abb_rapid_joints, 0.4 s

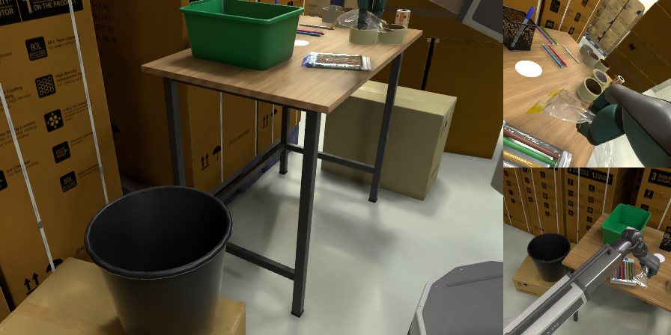R joints -25 105 159 -29 -81 54, 717 228 843, 2 3 -100, 87 -49 1, 0, tips 21 41 121, 21 56 121, 5 52 121, -12 54 118, -28 57 108. Torso joints 378. Camera -494 847 1123, 84 -20 -50, -23 -97 1
MoveAbsJ [-25.2,104.9,159.3,-28.9,-81.0,53.7], vmax, fine, tool0;
g_MoveTo 0.0;
Set_thumb [21.1,41.4,121.3];
Set_index [20.6,55.6,121.2];
Set_middle [4.7,51.6,120.8];
Set_ring [-12.0,53.5,118.4];
Set_little [-27.7,57.5,107.6];
Set_torso [377.6];

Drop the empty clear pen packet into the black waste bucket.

MoveAbsJ [-25.4,105.0,157.9,-28.9,-81.2,53.6], vmax, fine, tool0;
Set_thumb [21.8,45.5,120.0];
Set_index [20.4,51.1,119.4];
Set_middle [4.8,51.4,120.7];
Set_ring [-11.9,54.0,118.3];
Set_little [-27.7,57.7,107.4];
